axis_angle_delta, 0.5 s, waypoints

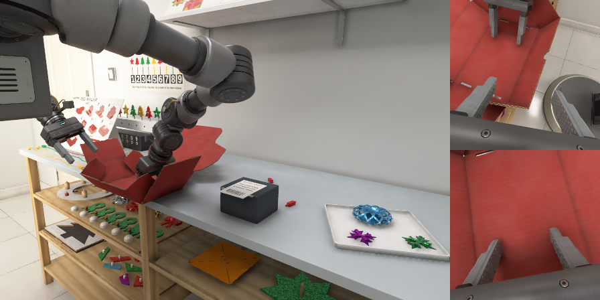R 485 -19 818, 5 51 -86, 100 -10 0, 69. L 382 152 924, 20 -65 -73, -98 -9 -18, 80. Base. Camera -158 -708 1149, 83 51 -22, 52 -85 1

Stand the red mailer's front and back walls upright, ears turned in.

right position: -0.1 -0.1 -0.8; rotation: -0.94 -0.12 0.33 0.5; gripper: 6.9
left position: 0.9 -8.8 -0.6; rotation: 0.71 -0.13 -0.70 12.1
